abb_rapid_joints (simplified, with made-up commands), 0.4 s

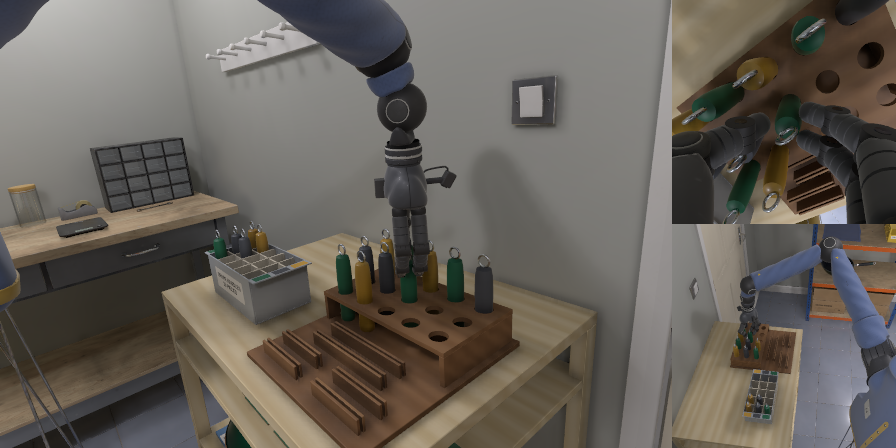R joints -29 113 14 101 -65 18 -109, 644 -685 148, 6 6 -100, -74 -67 -8, 27, tips 0 -25 176, 15 24 178, -15 24 178. Torso joints 709. Base. Camera 67 -1084 432, 68 67 -28, 68 -73 -10
MoveAbsJ [-29.3,112.8,13.6,100.8,-64.5,17.5,-108.6], v10, fine, tool0;
g_MoveTo 26.6;
Set_thumb [0.0,-25.1,176.1];
Set_index [15.2,23.8,177.9];
Set_middle [-15.2,24.2,177.7];
Set_torso [708.8];
Set_base [0.0,0.0,0.0];

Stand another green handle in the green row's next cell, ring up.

MoveAbsJ [-29.9,112.5,13.5,100.9,-63.6,16.9,-108.4], v30, fine, tool0;
g_MoveTo 14.1;
Set_thumb [0.0,-19.6,176.1];
Set_index [15.2,16.1,177.9];
Set_middle [-15.2,17.8,177.7];
Set_base [0.0,0.1,0.0];
